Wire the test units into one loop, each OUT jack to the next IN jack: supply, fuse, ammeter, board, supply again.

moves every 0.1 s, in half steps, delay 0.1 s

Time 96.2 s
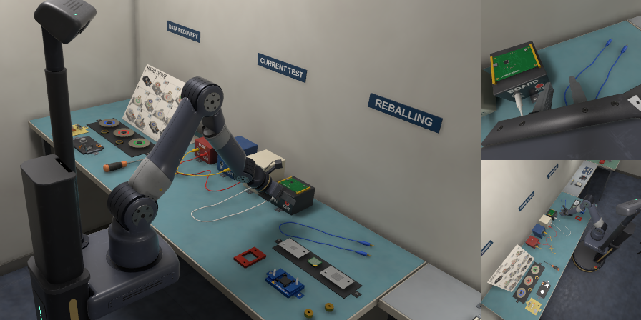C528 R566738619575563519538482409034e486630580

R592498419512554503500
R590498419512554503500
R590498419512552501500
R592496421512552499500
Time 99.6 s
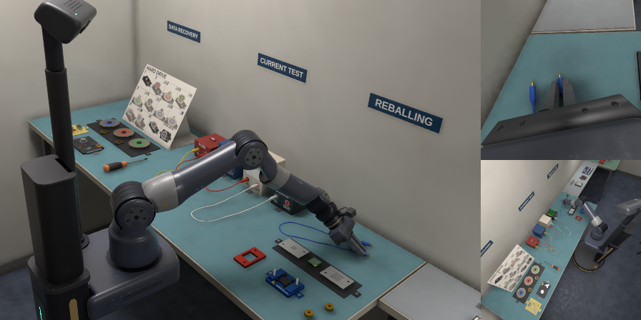C528 R620758580570565470461500408010e518666575

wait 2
R500476500
R496452502
R484436507498498502500
R467438518496492502500
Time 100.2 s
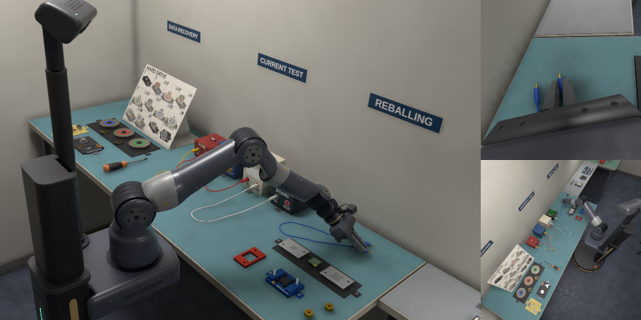C528 R620752581570565471462500408010e516660574

R444448537492480504500
R421462554488470505500
R408472563482460507500
R406478565480456507500
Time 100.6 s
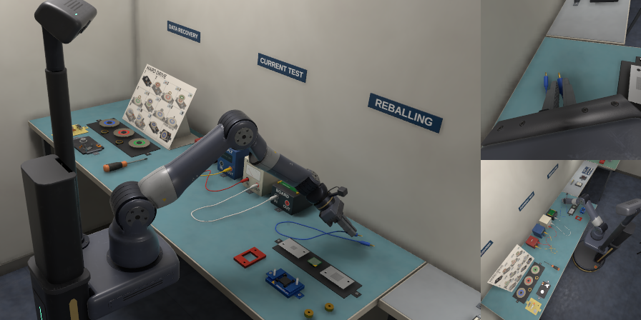C528 R606742590573565478479492403010e505645576

R406488567478454503500
R408498569478452501500
R408504569478450499500
R406504567478448495500
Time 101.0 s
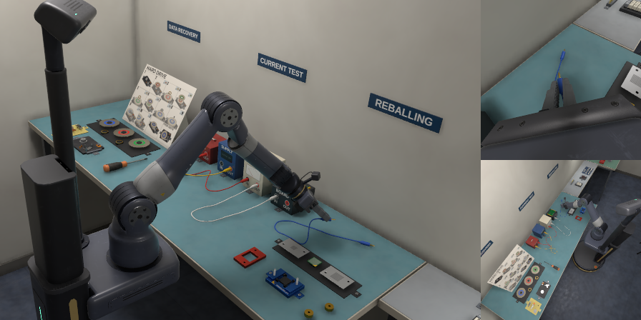C528 R586740605577564495514475404010e494636580

R404502563478450493500
R403498561480454491500
R409496557484458491500
R417496554487464489500
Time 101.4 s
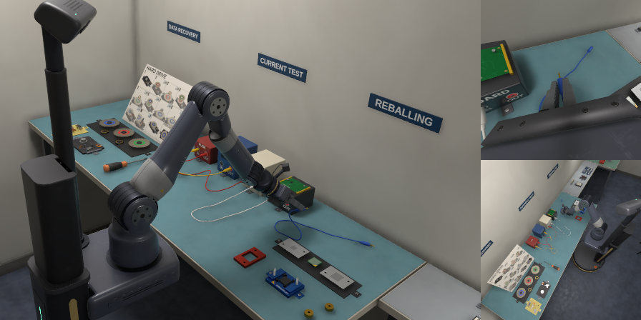C528 R565740619579560513544459420010e485632584

R431504548490470491500
R448514543492476494500
R476528533496486496500
R501534524498492496500
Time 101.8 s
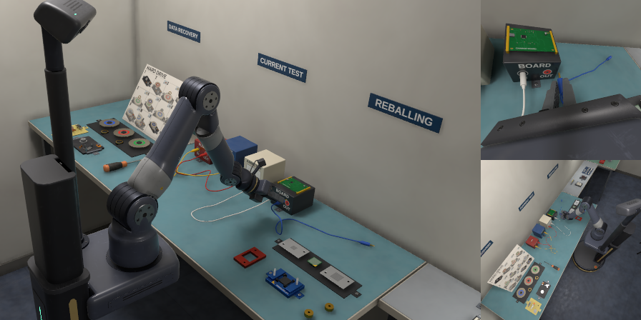C528 R551742629578556526557451434010e482633589

R509522511
hold
hold
R498498498
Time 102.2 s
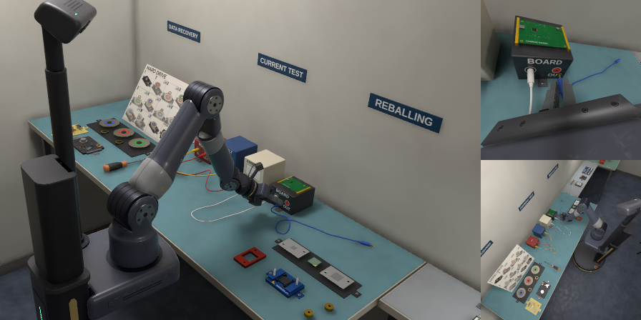C528 R553746631579555527558450436010e484636591

hold
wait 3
R502510500
R506518504
R510514507
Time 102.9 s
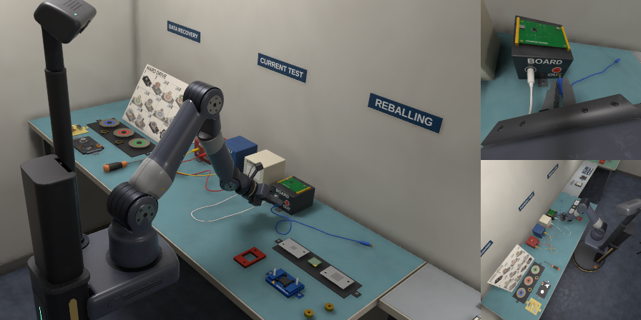C528 R553748631579556527558450435010e485637593

R512504509
R512500509
R510498509
R508498506
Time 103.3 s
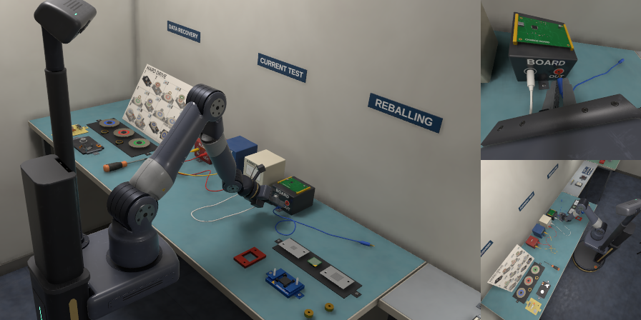C528 R555749634579556527558450435010e486639593

R508498506
R506498504
hold
R504498504502498500500
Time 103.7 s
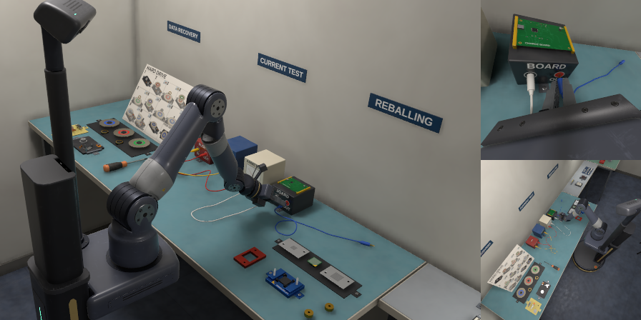C528 R556749634579556527558450435010e486639594

hold
hold
R508498506
R513498511
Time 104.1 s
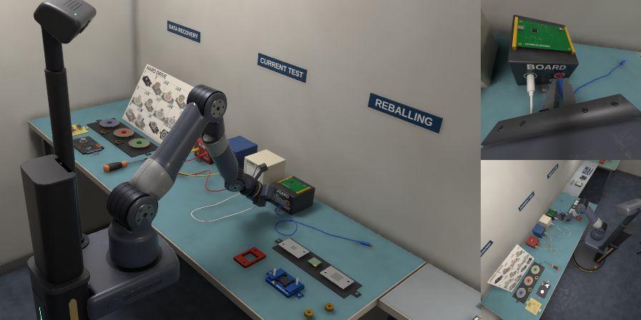C528 R557749635578556527558450435010e487639594

R515498513
R519496515
hold
hold
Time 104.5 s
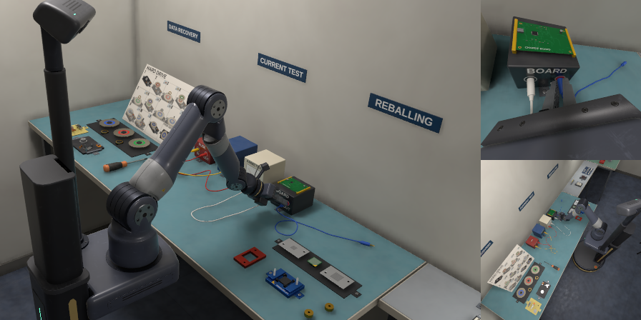C528 R558749636578557527558450436010e487640594

R508498506
R504498502
R500498498
R496498496
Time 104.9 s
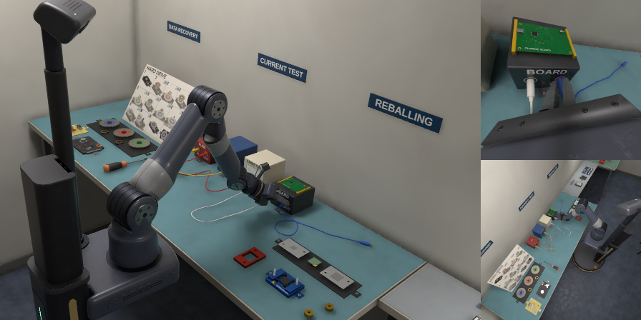C528 R558749636578556527558450436010e487640594

R496498496
hold
hold
R498498498500500500514
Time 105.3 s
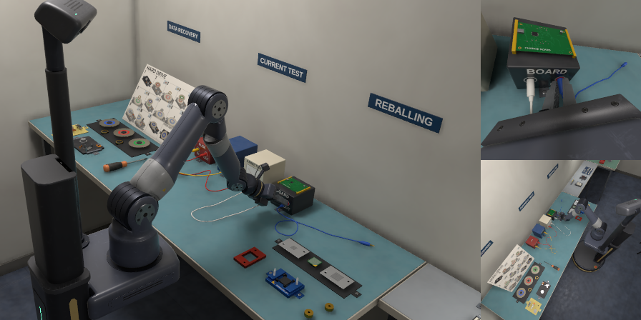C528 R558749636578556528558450436010e487640594

R496496498500500500524
R482486493
R467474486502502500500
R463462474502506500500
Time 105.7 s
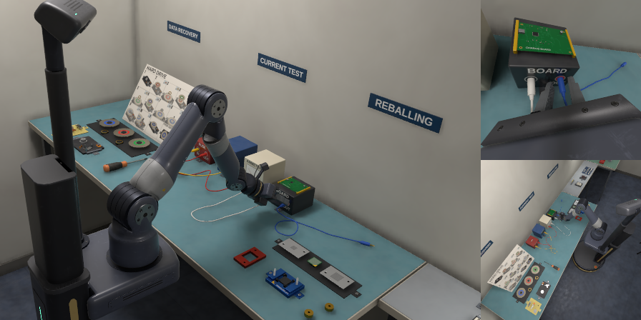C528 R556747635578556528558450436034e484637592

R480458463504512500500
R531468452508528498500
R581480444512542499500
R605492444516550501500
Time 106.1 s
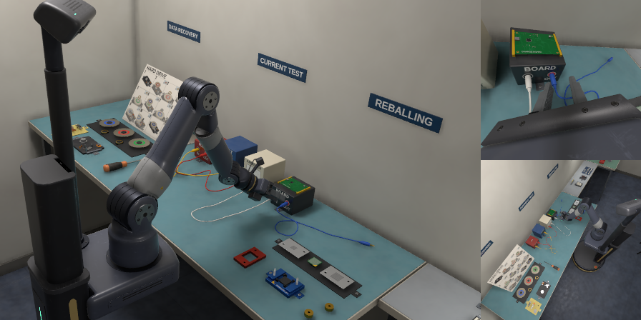C528 R557740627582554518547453425034e484633588

R607494444520554501500
R605496442522558503500
R603498443526556503500
R603500445530554504500
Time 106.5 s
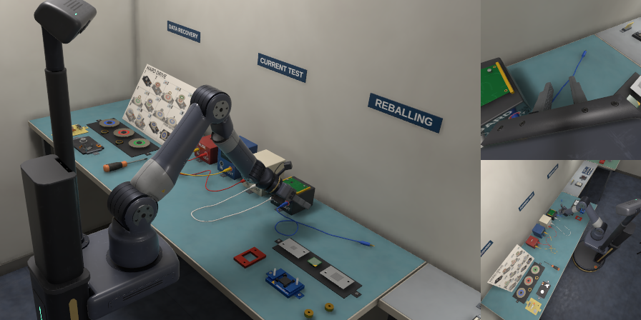C528 R580739615583555492513467407034e494640587

R603500447532552506500
R597498451532544504500
R587496455530536502500
R574502460524528499500
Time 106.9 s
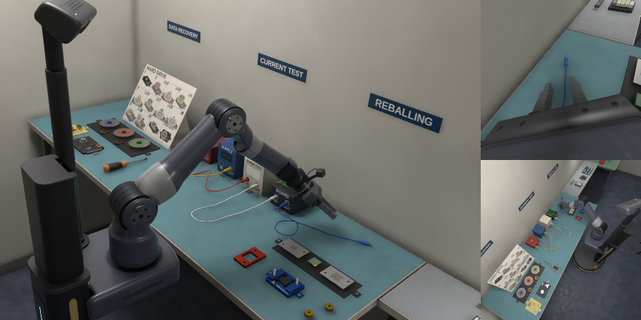C528 R603740604575562477479489403034e505650583

R564510467518522499500
R547522475510512501500
R535528480
R519518491
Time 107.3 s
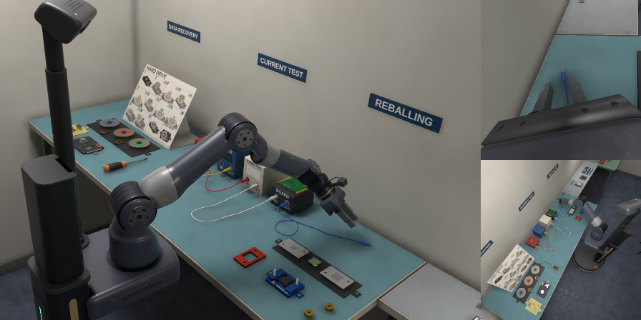C528 R616743598571565474466500406034e512658581

R504504496500500498500
hold
R498498500
hold
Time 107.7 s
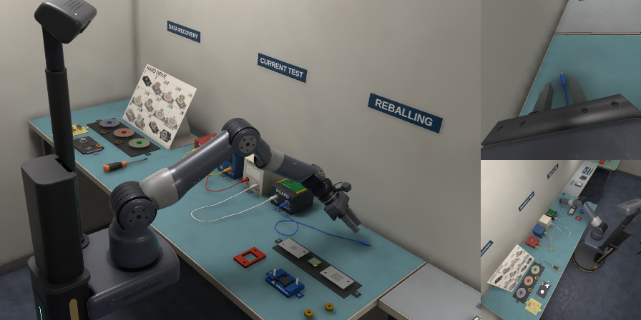C528 R617745597572565474466500406034e512659581

hold
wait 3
R496498500
hold
hold
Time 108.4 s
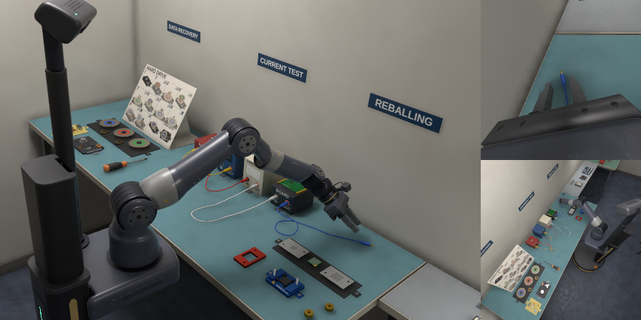C528 R617745598572565474466500406034e512659581

hold
R510514495500502500500
R523528489500504500500
R531538486500504500500
R529536486500504498500
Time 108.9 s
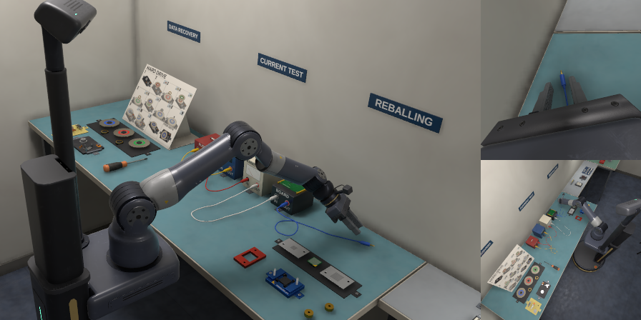C528 R620749596571565472464500407034e516666581

R523532489500504498500
R516526493
R510522495
R506522494
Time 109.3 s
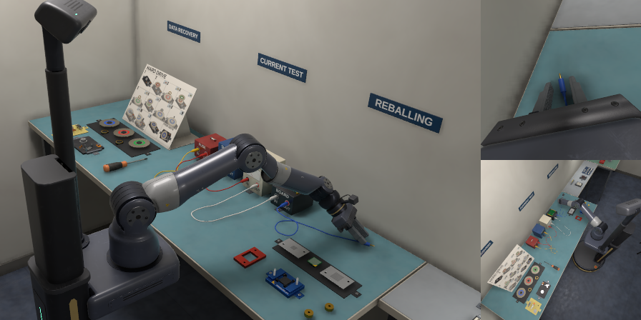C528 R625756595571564471462500407034e519674581

R502514496500500500500
hold
R500502500
R500502500500500500466
